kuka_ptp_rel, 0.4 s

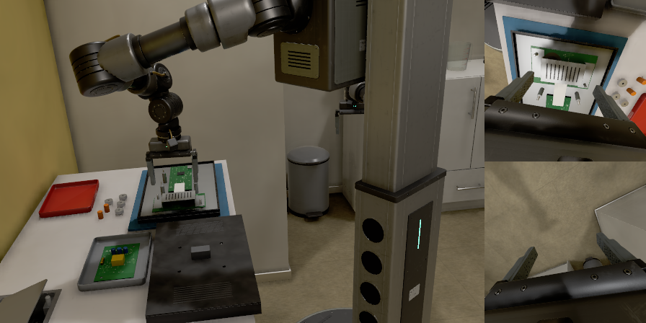R joints 11 10 27 86 20 -101 0, 425 -503 24, 0 0 -100, 74 68 0, 110. L joints 66 52 -96 114 -73 -24 111, 390 336 103, 0 0 -100, 62 78 0, 110. Torso joints 832. Base. Camera -717 955 645, 73 -57 -37, -63 -77 -6

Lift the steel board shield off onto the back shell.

R: PTP_REL {A1 0.04, A2 0.02, A3 0.06, A4 -0.04, A5 -0.02, A6 -0.03, A7 -0.05}
L: PTP_REL {A1 0.25, A2 -0.26, A3 -0.40, A4 0.57, A5 -0.14, A6 -0.28, A7 2.31}
